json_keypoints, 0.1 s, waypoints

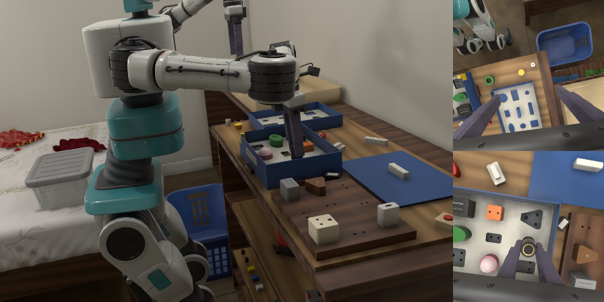R 431 -122 89, 11 1 -99, 8 -100 0, 31. L 369 392 290, 0 0 -100, 0 100 0, 128. Base. Camera 132 -1187 510, 10 93 -35, 99 -14 -10
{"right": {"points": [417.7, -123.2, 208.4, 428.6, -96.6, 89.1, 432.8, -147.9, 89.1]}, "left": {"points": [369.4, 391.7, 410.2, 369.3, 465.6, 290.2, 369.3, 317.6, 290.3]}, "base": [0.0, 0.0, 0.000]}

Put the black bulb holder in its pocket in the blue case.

{"right": {"points": [417.3, -124.1, 199.9, 429.4, -113.1, 80.6, 431.0, -133.2, 80.6]}, "left": {"points": [369.5, 391.8, 410.2, 369.4, 465.8, 290.2, 369.4, 317.8, 290.2]}, "base": [0.0, 0.0, -0.001]}
